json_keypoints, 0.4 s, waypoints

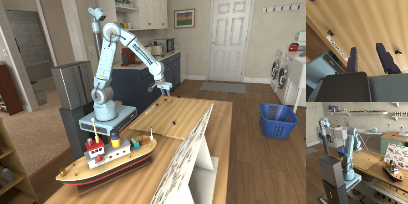R 429 191 988, 10 28 -95, 94 -34 0, 39. Base. Camera 840 -836 1390, -40 83 -39, 91 41 -6
{"arm": {"points": [416.7, 157.1, 1102.9, 401.2, 200.7, 988.2, 457.1, 180.8, 988.5]}, "base": [0.0, 0.0, 0.000]}

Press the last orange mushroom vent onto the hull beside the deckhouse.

{"arm": {"points": [378.8, 272.2, 1038.5, 366.6, 334.2, 932.3, 423.6, 317.5, 932.5]}, "base": [0.0, -0.1, 0.000]}
